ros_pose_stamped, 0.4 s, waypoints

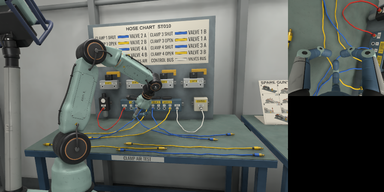R 394 -172 131, 37 48 -80, 93 -25 28, 24, tips 0 -20 132, 17 10 132, -18 10 132. Base. Camera -706 -402 463, 97 16 -19, 15 -99 -4
pose: {position: {x: 0.3939, y: -0.1722, z: 0.1311}, orientation: {x: -0.726, y: -0.610, z: -0.311, w: 0.066}}
gripper: {position: 0.0244}
thumb: {thumb_x: 0.0000, thumb_y: -0.0203, thumb_z: 0.1324}
index: {index_x: 0.0169, index_y: 0.0101, index_z: 0.1321}
middle: {middle_x: -0.0179, middle_y: 0.0099, middle_z: 0.1322}
base: {forward: 0.0000, left: 0.0000, turn_left: 0.000}

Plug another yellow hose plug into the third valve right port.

pose: {position: {x: 0.3057, y: -0.1819, z: 0.1092}, orientation: {x: -0.574, y: -0.770, z: -0.257, w: 0.108}}
gripper: {position: 0.0248}
thumb: {thumb_x: 0.0000, thumb_y: -0.0207, thumb_z: 0.1329}
index: {index_x: 0.0176, index_y: 0.0099, index_z: 0.1320}
middle: {middle_x: -0.0182, middle_y: 0.0099, middle_z: 0.1322}
base: {forward: 0.0001, left: 0.0000, turn_left: 0.000}
